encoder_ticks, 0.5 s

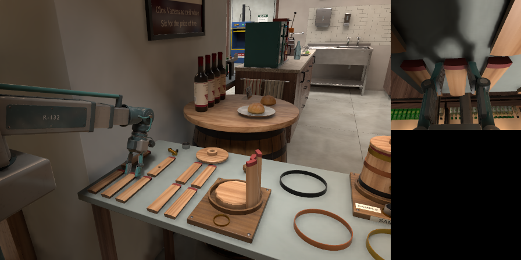R joints 7 74 61 61 -3 -99 -7, 506 -70 22, -42 0 -91, 0 -100 0, 36. Torso joints 702. Base. Camera -225 -718 557, 84 42 -36, 44 -90 -2
2130,2886,61,61,2012,927,1968,36,702,0,0,2048

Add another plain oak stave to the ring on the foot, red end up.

2131,2914,54,54,2011,898,1966,34,702,0,0,2048
